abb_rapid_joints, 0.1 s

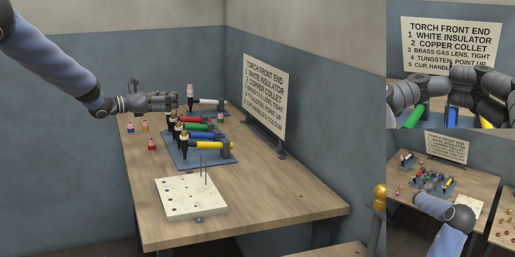R joints 117 9 -136 96 -21 -65 -114, 1056 62 221, 100 10 0, 10 -100 1, 0, tips 0 -10 158, 15 8 159, -15 8 159. Torso joints 538. Base. Camera 796 -1180 611, 23 90 -37, 97 -26 -2
MoveAbsJ [117.4,9.0,-135.7,96.2,-20.9,-65.1,-114.2], vmax, fine, tool0;
g_MoveTo 0.0;
Set_thumb [0.0,-10.2,157.9];
Set_index [15.2,7.6,159.4];
Set_middle [-15.2,7.7,159.2];
Set_torso [538.1];
Set_base [0.0,0.0,0.0];

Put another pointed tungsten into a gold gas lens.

MoveAbsJ [116.9,8.3,-136.6,95.5,-19.9,-65.2,-114.2], vmax, fine, tool0;
Set_thumb [0.0,-8.2,156.3];
Set_index [15.2,5.9,158.6];
Set_middle [-15.2,5.7,157.6];
